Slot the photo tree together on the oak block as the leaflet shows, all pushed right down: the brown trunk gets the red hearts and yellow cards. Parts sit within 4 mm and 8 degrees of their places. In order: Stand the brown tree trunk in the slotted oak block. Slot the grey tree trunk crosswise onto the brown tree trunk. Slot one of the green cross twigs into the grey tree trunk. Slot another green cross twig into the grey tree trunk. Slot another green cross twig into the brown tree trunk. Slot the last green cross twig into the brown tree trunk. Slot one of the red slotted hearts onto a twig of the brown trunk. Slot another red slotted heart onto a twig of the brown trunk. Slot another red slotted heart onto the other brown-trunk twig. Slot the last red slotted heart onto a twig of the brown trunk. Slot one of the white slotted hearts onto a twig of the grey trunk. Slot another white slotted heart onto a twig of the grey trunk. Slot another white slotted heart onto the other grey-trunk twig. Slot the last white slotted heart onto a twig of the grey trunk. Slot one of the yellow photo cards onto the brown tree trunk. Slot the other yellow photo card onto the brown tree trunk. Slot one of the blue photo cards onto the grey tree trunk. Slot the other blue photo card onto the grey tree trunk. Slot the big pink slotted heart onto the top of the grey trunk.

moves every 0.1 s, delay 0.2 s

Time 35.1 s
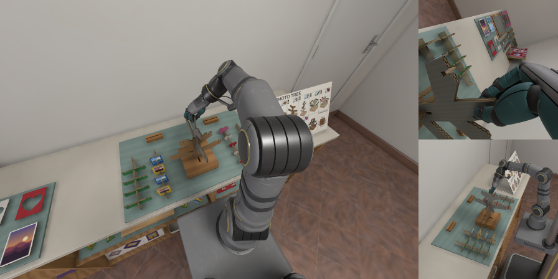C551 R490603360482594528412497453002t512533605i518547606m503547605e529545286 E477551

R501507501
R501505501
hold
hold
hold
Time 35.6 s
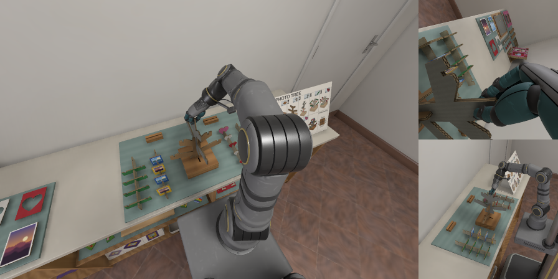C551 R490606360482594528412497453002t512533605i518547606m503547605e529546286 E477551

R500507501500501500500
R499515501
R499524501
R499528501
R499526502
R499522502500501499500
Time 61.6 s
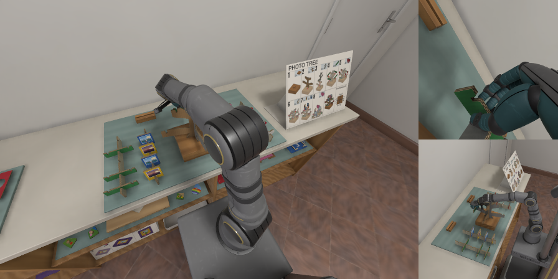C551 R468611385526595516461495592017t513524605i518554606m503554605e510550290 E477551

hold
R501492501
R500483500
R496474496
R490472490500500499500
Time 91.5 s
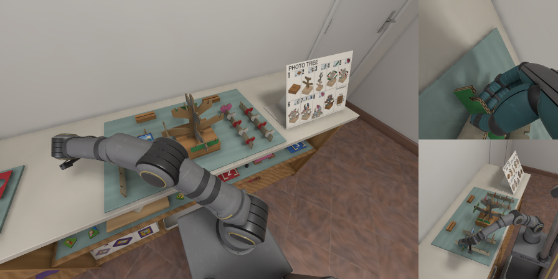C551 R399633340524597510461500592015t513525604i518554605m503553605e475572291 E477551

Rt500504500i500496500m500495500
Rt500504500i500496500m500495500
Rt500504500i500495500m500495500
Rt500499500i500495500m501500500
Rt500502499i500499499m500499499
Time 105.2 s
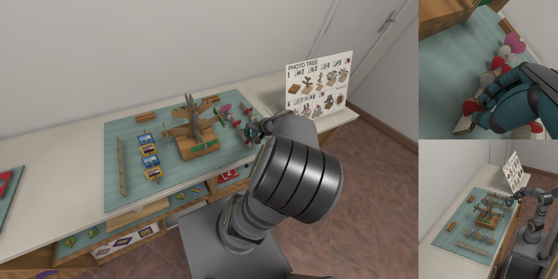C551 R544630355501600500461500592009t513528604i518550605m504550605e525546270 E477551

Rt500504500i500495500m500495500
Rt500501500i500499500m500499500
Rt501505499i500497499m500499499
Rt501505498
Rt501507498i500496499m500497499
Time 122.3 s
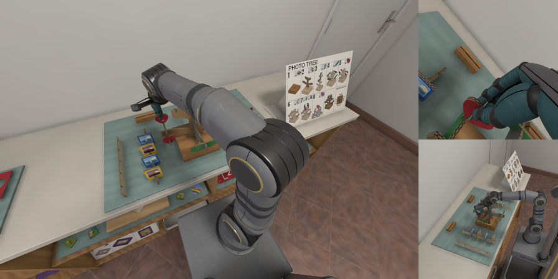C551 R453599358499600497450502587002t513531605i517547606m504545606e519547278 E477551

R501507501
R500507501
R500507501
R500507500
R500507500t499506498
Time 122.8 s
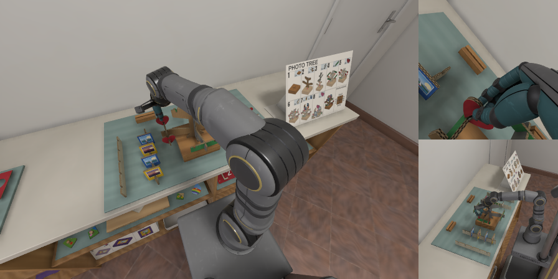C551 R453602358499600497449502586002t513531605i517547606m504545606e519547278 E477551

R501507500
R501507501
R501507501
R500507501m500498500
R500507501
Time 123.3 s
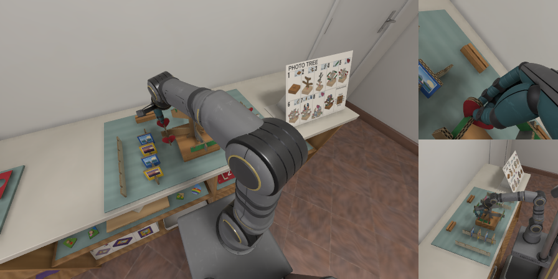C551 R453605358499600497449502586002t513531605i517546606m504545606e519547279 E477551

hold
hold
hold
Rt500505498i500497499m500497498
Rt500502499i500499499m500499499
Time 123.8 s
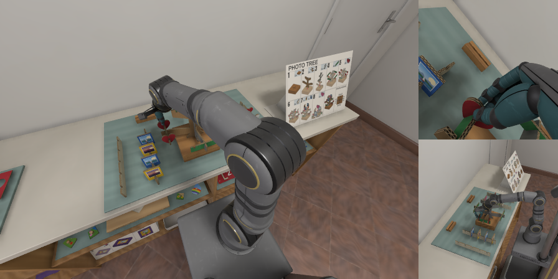C551 R453607358499600496449502586002t512531605i517546606m503546607e519547279 E477551

Rt500499500i500501500m500501500
Rt500499500
Rt500498500i500502500m500502500
Rt500498500i500503500m500503500
Rt500496500i500505500m500505500
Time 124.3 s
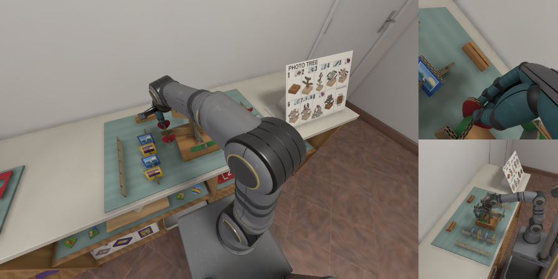C551 R453607358499600497449502586005t512529605i517548606m503547607e519547279 E477551

Rt500495500i500506500m500508499
Rm500506499
hold
Rt501500500m500501500
hold
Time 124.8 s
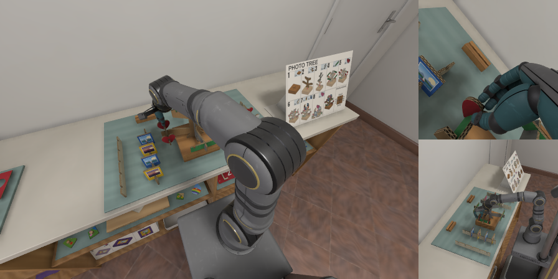C551 R453607358499600497449502586017t512524605i518554605m503554605e519547279 E477551

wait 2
R500492501
R501484502
R503471506
R506465513
R511465528499501502500
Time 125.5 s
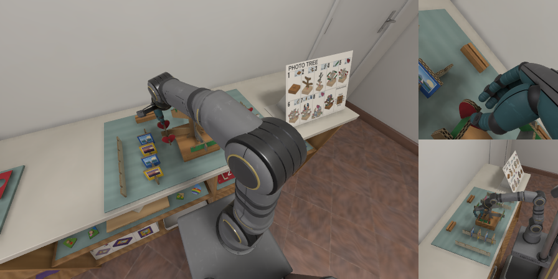C551 R453603358499600497449502586017t513525605i518554605m503555606e519547279 E477551

R517472543498502503500
R524480554498502504500
R529485558498502504500
R535490555499502504500
R542496551499503505500
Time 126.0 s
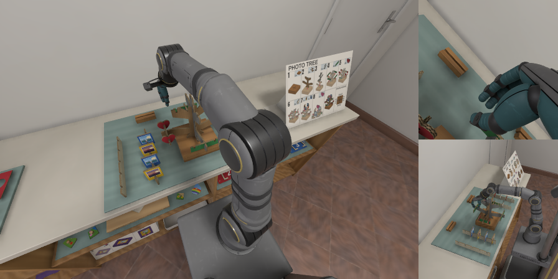C551 R460591375495600494451502587017t513525605i518554605m503555606e515549288 E477551

R549504544499503504500
R554510538499503504500
R557514532499502504500
R560517527499502504500
R561519523499502503500
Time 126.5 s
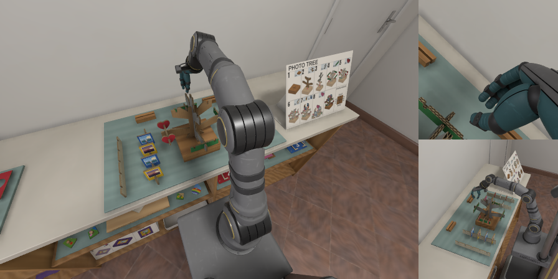C551 R480592394488599493454501589017t513525605i518554605m503555606e517552299 E477551

R561520520499502503500
R561521518499502503500
R562522515499502503500
R562522511499502503500
R563523508499502502500
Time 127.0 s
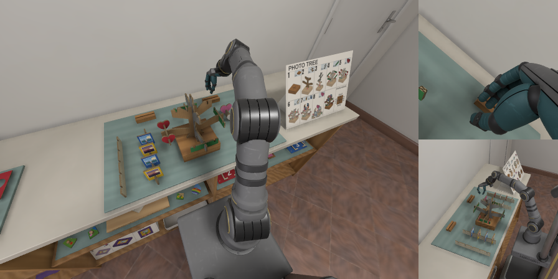C551 R506601402483598491457500590017t513525605i518554605m503555606e524555306 E477551

R563523506499501502500
R563524505499501502500
R562524504499501503500
R561525504499502503500
R555526503499502502500
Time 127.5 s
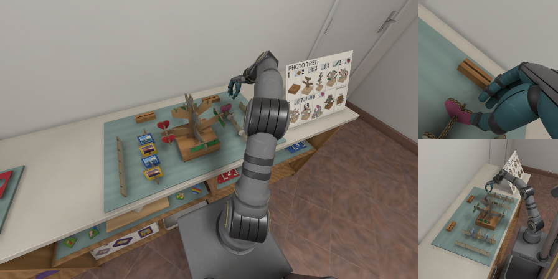C551 R533611405479597490458500591017t513525605i518554605m503555606e533561312 E477551

R546527503499502502500
R530525502
R516522501
R505514500
hold
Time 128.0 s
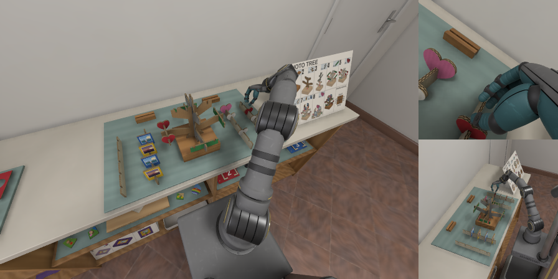C551 R551622405476597490460500592017t513525605i518554605m503555606e541568317 E477551

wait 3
R500500500
R500503500
R500509499
R500514498500499500500
R500516498
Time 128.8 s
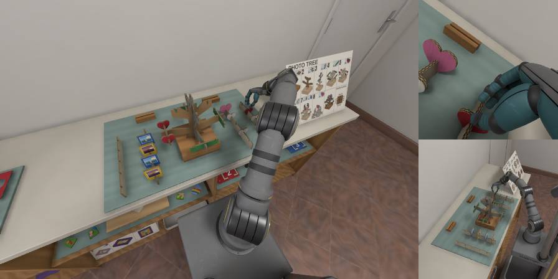C551 R551624405476597490460500592017t513525605i518554605m503555606e542568318 E477551

R500513499
hold
R500503500
hold
Rt500506500i500495500m500494500
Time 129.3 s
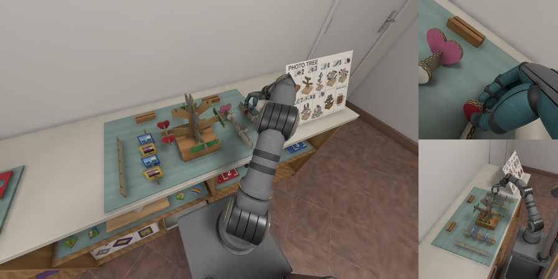C551 R551629405476597490460500591017t513525605i518554605m503555605e542569318 E477551

hold
Rt500506500i500494500
Rt500506500i500494500m500494500
Rt500505500i500494500m500495500
Ri500494500m500495500
Rt500504498i500497498m500499499
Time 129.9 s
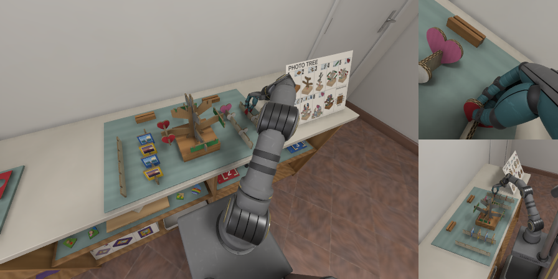C551 R551629405476597490460500591003t513531605i518548606m503547606e542569318 E477551

Rt500507497i500496498
Ri500497498
hold
hold
R500493501
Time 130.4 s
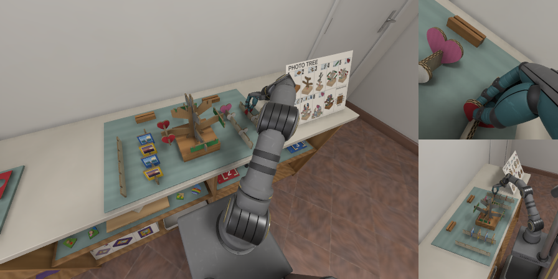C551 R551629405476597490460500591002t513532605i518547606m503547605e542569318 E477551

R500485500
R498474499
R494467497
R483467492
R471469485
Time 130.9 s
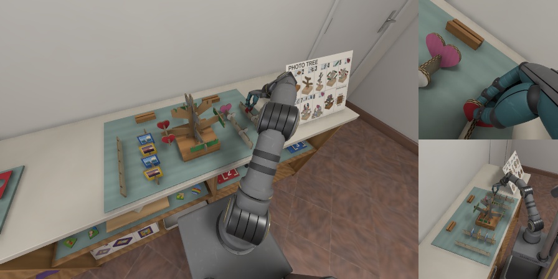C551 R551624404477597490460500591002t513532605i518547606m503547605e541567317 E477551

R459473478
R453473474
R451472473
R451470472
R451469472
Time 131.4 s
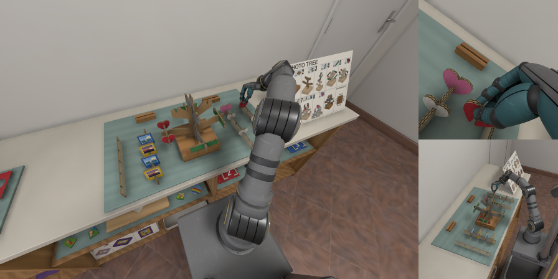C551 R537611397477597490460500592002t513532605i518547606m503547605e533556305 E477551

R452468473499500500500
R453469474
R456472476
R462482480t501506498m500497499
R471493485
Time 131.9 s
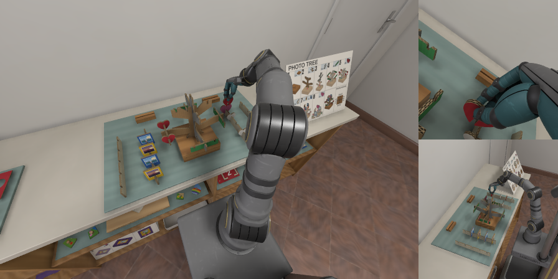C551 R516598386477597490460500592002t513532605i518547606m503547605e526549289 E477551

R482505491
R491511496
R497511499
hold
hold
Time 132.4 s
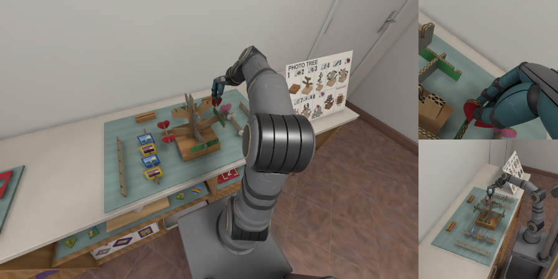C551 R506597380477597489460501592002t513532604i518547606m503547605e525548285 E477551

hold
R500500501500500499500
hold
hold
hold
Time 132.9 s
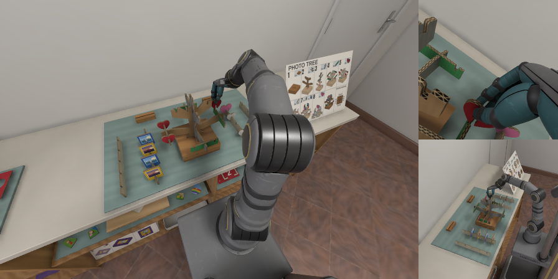C551 R506598380477597489460501592002t513532604i518547606m503547605e525548285 E477551

hold
R500501500503500502500
R500503499505501504500
R500506499505501503500
R500507500503501502500
R500507501
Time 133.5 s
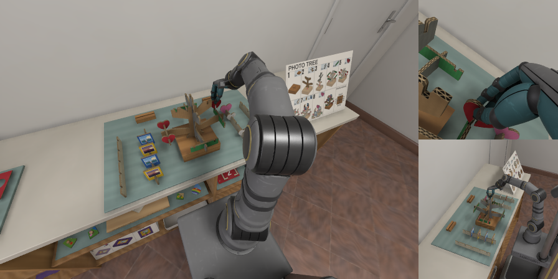C551 R506599380475596493460496592002t513532604i518547606m503547605e525547283 E477551

R500507501
R501507500
R501507500
R500507500
R500507501
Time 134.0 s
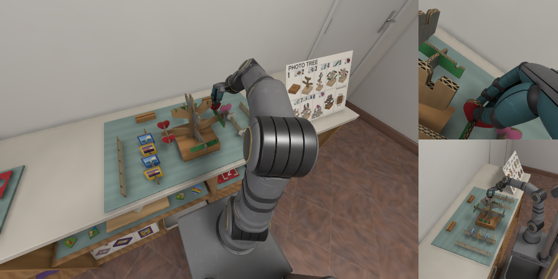C551 R506603380474596495461495592002t513532604i518547606m503547605e525547283 E477551

R500507501
R500507501500499500500
R500507500
R500507500i499496498m501498499
R500506500t502505498
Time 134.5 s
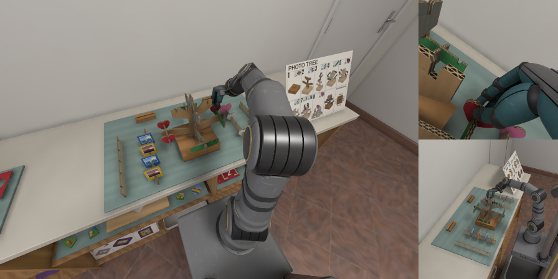C551 R506606380474596495460494592002t513532604i518547606m503547605e525547284 E477551

hold
hold
hold
Rt500504499i500497499m500499499
Rt500501500i500499500m500499500
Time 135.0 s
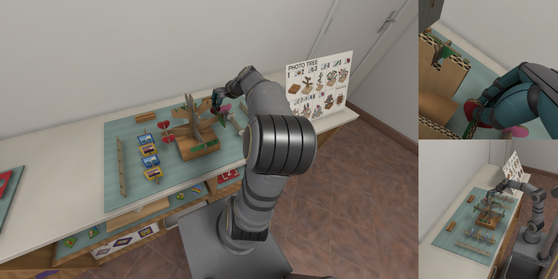C551 R506607380474596494460495592002t514532604i517547605m504547605e525547284 E477551

Rt500499500i500501500m500501500
Rt500499500i500502500m500502500
Rt500498500i500502500m500503500
Rt500497500i500503500m500503500
Rt500495500i500505500m500505500
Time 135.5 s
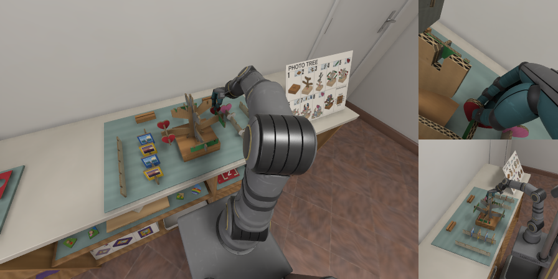C551 R506607380474596494460495592007t513530604i517549605m504549605e525547284 E477551

Rm500505500
hold
Rt499498500
Ri500501500
hold
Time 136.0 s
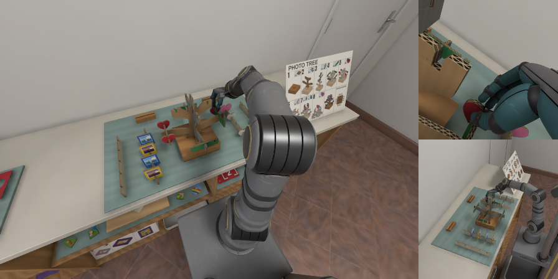C551 R506607380474596494460495592017t513524604i517554605m504554605e525547284 E477551

hold
R500493501
R501485501
R504475501500500499500
R509472502500500498500
R521480506501500496500
R533494509501500494500
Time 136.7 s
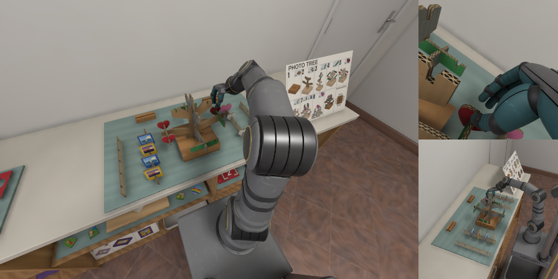C551 R508599381476597495460495591017t513524604i517554605m504554605e525547283 E477551

R546509511502500493500
R553517510502500491500
R557522506502500490500
R558525502502500490500
R558527498502501491500
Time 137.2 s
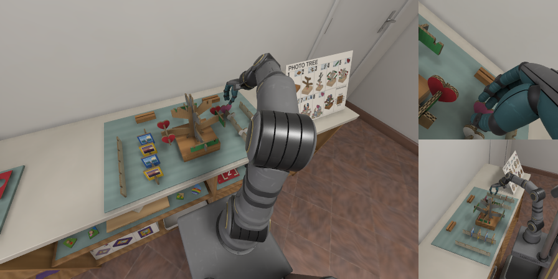C551 R526602384485599497459497591017t513524604i517554605m504554605e527548287 E477551

R558527495502501492500
R557525492502501493500
R557524490501500494500
R551524489501500495500
R542526490
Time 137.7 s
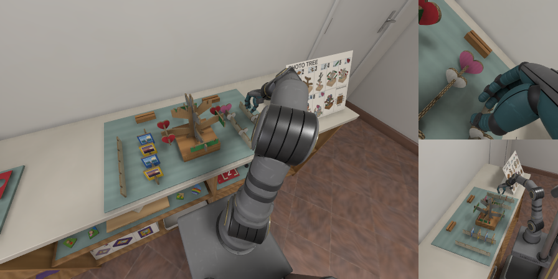C551 R551614382497600500460499592017t513524604i517554605m504554605e531549291 E477551

R526524494500500498500
R514521497
R505513499
R501506500
hold
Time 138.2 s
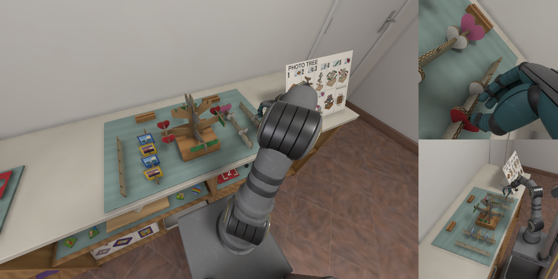C551 R562623379500600500460500592017t513524604i517554605m504554605e534551295 E477551

hold
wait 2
R499506499
R499512499
R500517499
R500517499
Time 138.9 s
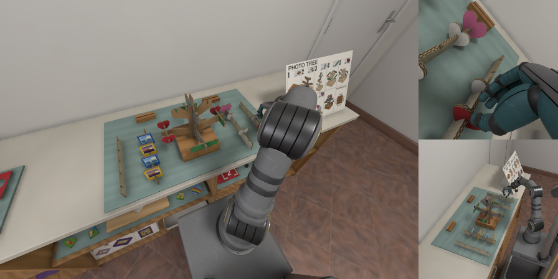C551 R562625378500600500460500592017t513524604i517554605m504554605e534551295 E477551

R500512500
hold
hold
Rt500503500i500497500m500498500
Rt500505500i500495500m500496500
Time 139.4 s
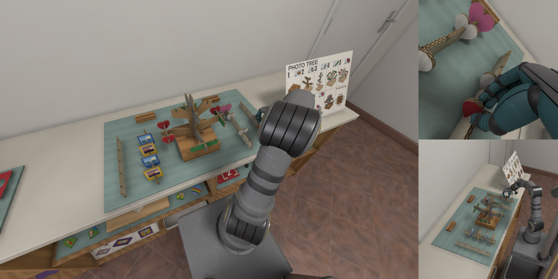C551 R562630378500600500460500592017t513524604i517554605m504554605e535552296 E477551

Rt500505500m500496500
Rt500505500i500495500m500495500
Rt500505500i500495500m500495500
Rt500505500i500495500m500495500
Rt500503500i500494500m500495500
Rt500502499i500498499m500500499
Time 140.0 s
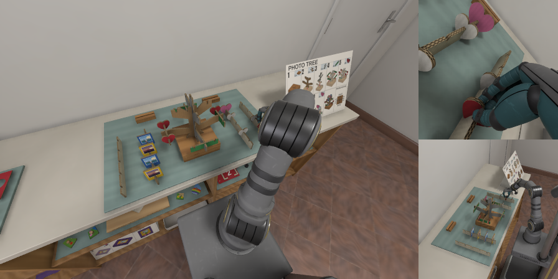C551 R562630378500600500460500592004t513531605i518547606m504547605e535552296 E477551

R500500500t501506498i500496498m500500499
Ri500497497
Rt501509498i500497499m500497500
Ri500497498
hold
